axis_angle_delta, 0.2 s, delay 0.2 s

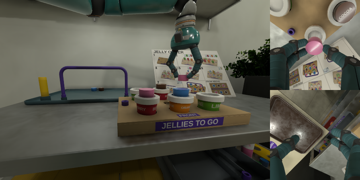R 420 -208 240, 0 0 -100, -1 100 0, 67, tips 0 -43 145, 12 42 146, -12 42 147. L 555 182 123, 14 0 -99, -4 100 -1, 30, tips 0 24 145, 12 -23 147, -12 -23 147. Base. Head 43 9. Camera 164 63 123, 72 67 -16, 68 -73 0

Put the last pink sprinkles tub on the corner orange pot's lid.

right position: 0.0 0.0 0.0; gripper: 6.8; thumb: 0.0 0.0 0.0; index: 0.0 0.0 0.0; middle: 0.0 0.1 0.0
left position: -0.2 0.2 -2.8; gripper: 1.5; thumb: 0.0 -0.7 -0.2; index: 0.0 0.5 -0.1; middle: 0.0 0.5 -0.1
